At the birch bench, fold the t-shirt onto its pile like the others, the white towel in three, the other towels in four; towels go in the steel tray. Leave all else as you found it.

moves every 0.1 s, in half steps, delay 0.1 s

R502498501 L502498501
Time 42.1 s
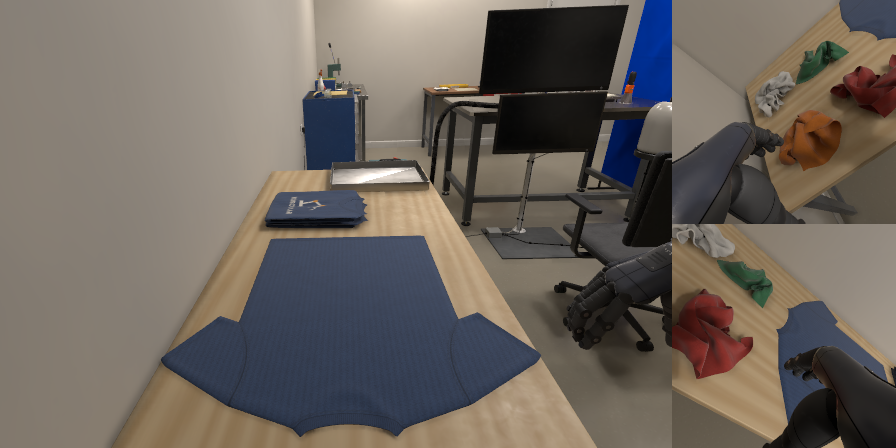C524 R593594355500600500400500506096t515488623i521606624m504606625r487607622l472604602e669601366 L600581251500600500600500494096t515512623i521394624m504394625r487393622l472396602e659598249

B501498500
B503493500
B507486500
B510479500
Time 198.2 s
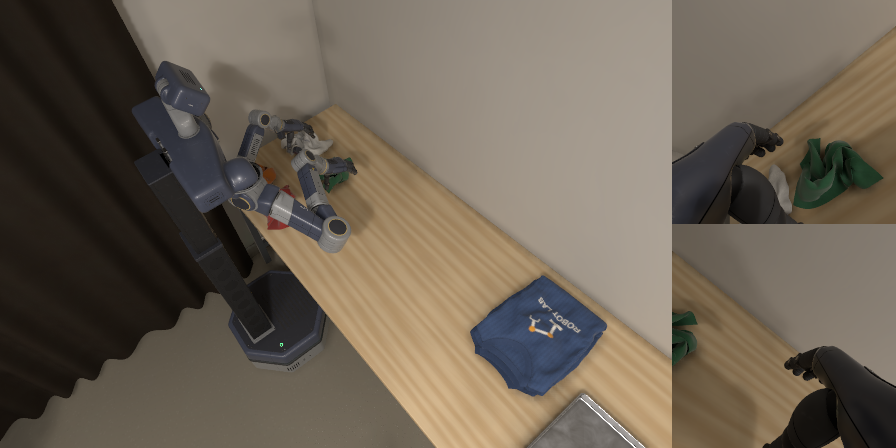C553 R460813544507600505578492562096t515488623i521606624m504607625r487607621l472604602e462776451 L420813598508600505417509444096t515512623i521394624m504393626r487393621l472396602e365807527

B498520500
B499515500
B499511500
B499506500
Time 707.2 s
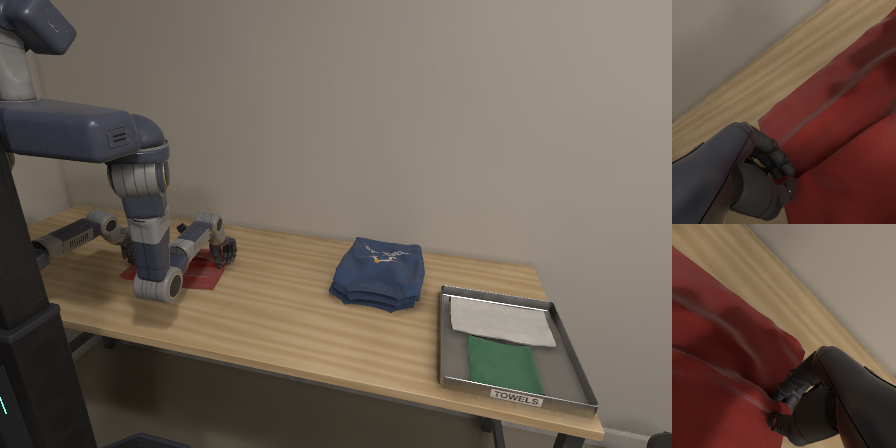C523 R401679568500600501504499600008t514530625i522554627m504553625r487552622l472553609e393637465 L327680565500600502497502400002t515459622i521443624m504442624r488445621l472443609e298637465

Rm500495500r500495500l500496500
R501504496t501507499i499496499m500500499
Rt502512498i499494498m500500499
Rt502516496i499493497m500499499
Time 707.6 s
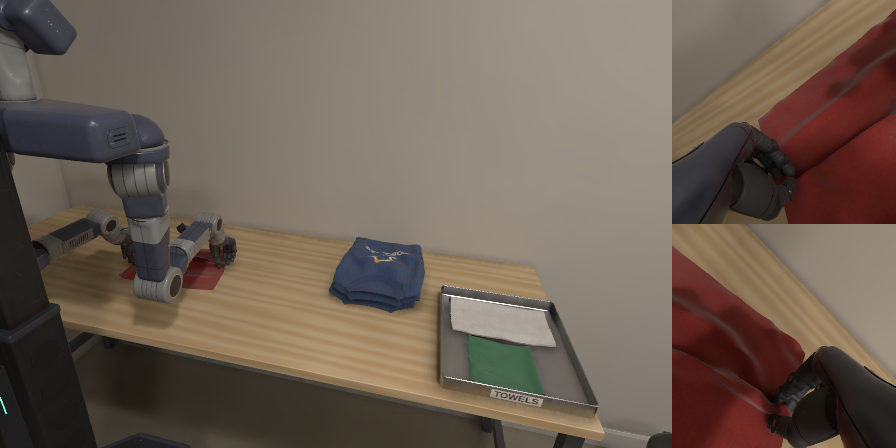C523 R401679568500600501504499600005t514530625i521551626m504550625r487547622l472549609e393637465 L327680565500600502497502400002t515459622i521443624m504442624r488445621l472443609e298637465

Rt502516496i499492497
Ri499492497
hold
Rm501498499
Rt502512497i499492497
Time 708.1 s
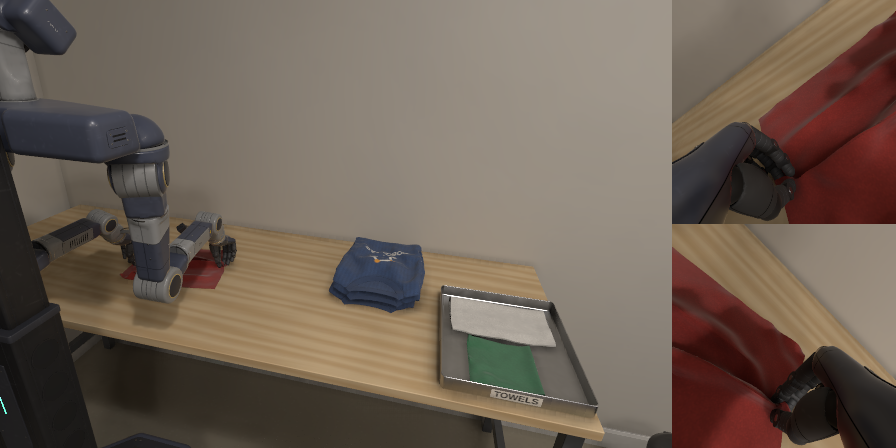C523 R401679568500600501504499600000t514535624i521550625m504549625r487547622l472549609e393637465 L327680565500600502497502400002t515459622i521443624m504442624r488445621l472443609e298637465

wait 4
R501506496m500497499
hold
hold
Ri499491497
hold
Rt502513496
hold
Ri500492497
hold
hold
R500504498
hold
R501506496
hold
hold
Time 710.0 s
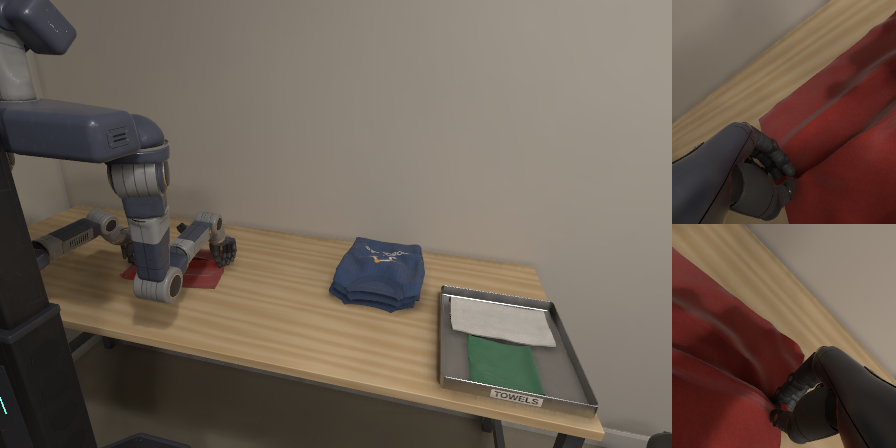C523 R401679568500600501504499600000t514535625i522549625m504549625r487547622l472549609e393637465 L327680565500600502497502400002t515459622i521443624m504442624r488445621l472443609e298637465

R500498498 L500492498
R501488496 L500482498
R499478496 L500474498
R499472494 L498468498
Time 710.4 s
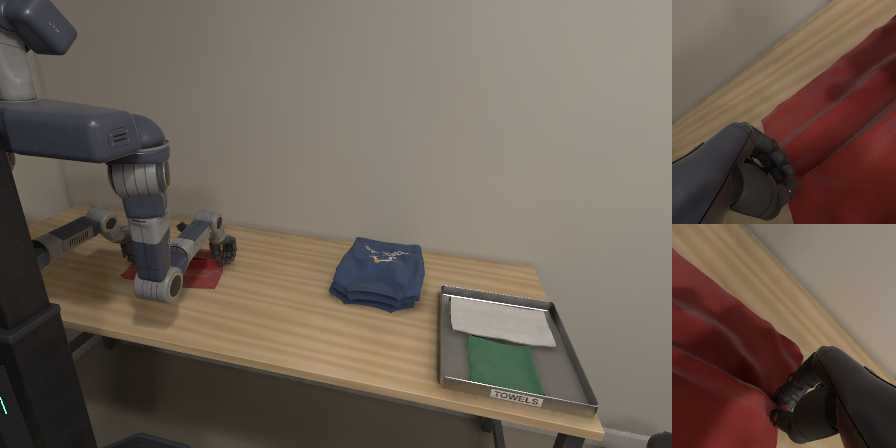C523 R401676567500600501504499600000t514535625i522549625m504549625r487547622l472549609e393637465 L327677565500600502497502400001t515459622i521444624m504442624r488445621l472443609e298637466

R499464492500498500500 L499460496500498500500
R500456490500496500500 L501456496
R500452488 L501454496498498500500
R501452486500498500500 L501450496
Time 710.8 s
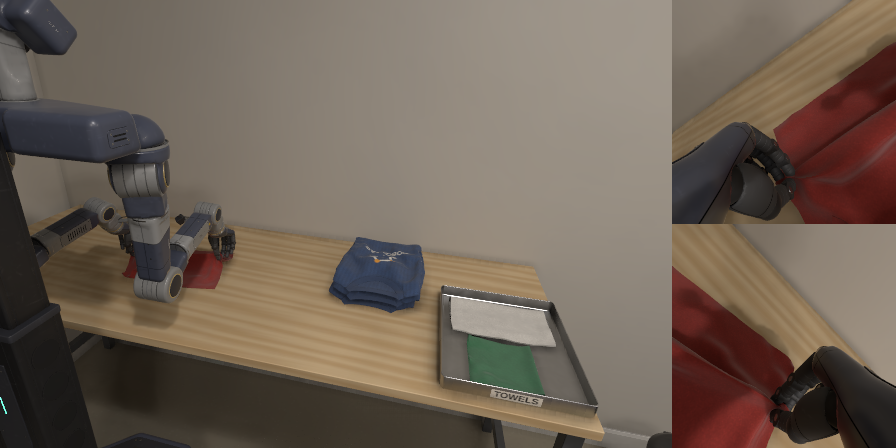C523 R401667565500600501502499600000t514535625i522548625m504549625r487547622l472549609e393637465 L327667565500600501498501400001t515459622i521444624m504442624r488445621l472443609e296637468

R499452484502498498500 L499450494
R500450480 L499450494
R499450473502504500500 L501450492502504500500
R499450471502506500500 L500450490504506501500
